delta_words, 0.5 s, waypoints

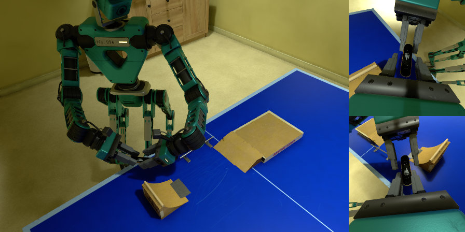R -181 684 561, 81 58 -11, -14 1 -99, 26. L -138 682 554, -81 58 11, 13 0 99, 48. Camera 1540, -3 66 75, 100 5 0

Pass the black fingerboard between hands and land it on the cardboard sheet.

R close 2 L right 0 close 25
